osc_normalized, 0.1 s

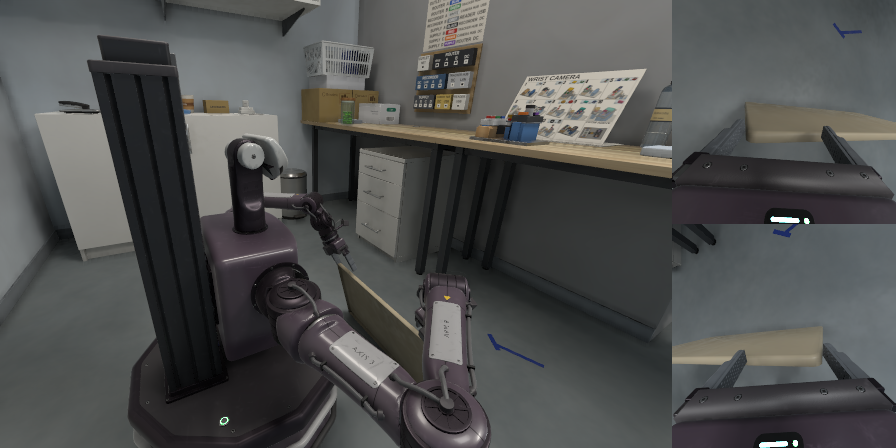R 458 -243 282, 39 30 -87, 2 -95 -32, 110. L 459 222 281, 38 -31 -87, -2 -95 33, 110. Base. Camera -93 -658 868, 46 81 -37, 87 -49 2

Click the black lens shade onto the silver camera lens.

[0.001, 0.004, 0.011, 0.000, 0.000, 0.000, -1.00, 0.001, -0.001, 0.010, 0.000, 0.000, 0.000, -1.00, 0.000, 0.000, 0.000]
